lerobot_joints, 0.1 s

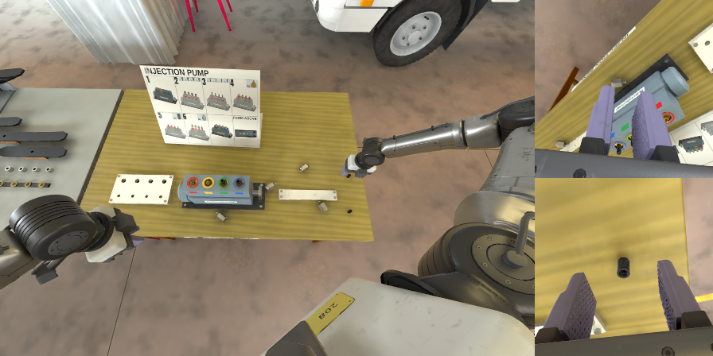R joints 66 83 -122 106 65 -39 -102, 274 -512 46, 0 0 -100, -68 -73 -1, 59. L joints 103 49 -112 124 90 -76 -17, 424 204 319, 0 0 -100, 100 -2 0, 20. Torso joints 447. Base. Camera 207 -33 791, 31 -22 -93, -57 -82 0
{"right_j1.pos": 66.3, "right_j2.pos": 83.1, "right_j3.pos": -121.8, "right_j4.pos": 105.7, "right_j5.pos": 64.9, "right_j6.pos": -38.6, "right_j7.pos": -101.8, "right_grip.pos": 63, "left_j1.pos": 102.9, "left_j2.pos": 48.9, "left_j3.pos": -111.5, "left_j4.pos": 124.1, "left_j5.pos": 90.3, "left_j6.pos": -75.6, "left_j7.pos": -17.4, "left_grip.pos": 21, "t1.pos": 446.6, "forward.pos": 0.0, "left.pos": 0.0, "turn_left.pos": 0.0}

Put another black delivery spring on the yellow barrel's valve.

{"right_j1.pos": 66.2, "right_j2.pos": 82.9, "right_j3.pos": -121.8, "right_j4.pos": 105.6, "right_j5.pos": 64.8, "right_j6.pos": -38.5, "right_j7.pos": -101.6, "right_grip.pos": 20, "left_j1.pos": 102.9, "left_j2.pos": 48.9, "left_j3.pos": -111.5, "left_j4.pos": 124.1, "left_j5.pos": 90.3, "left_j6.pos": -75.6, "left_j7.pos": -17.4, "left_grip.pos": 21, "t1.pos": 446.6, "forward.pos": 0.2, "left.pos": -0.1, "turn_left.pos": 0.0}
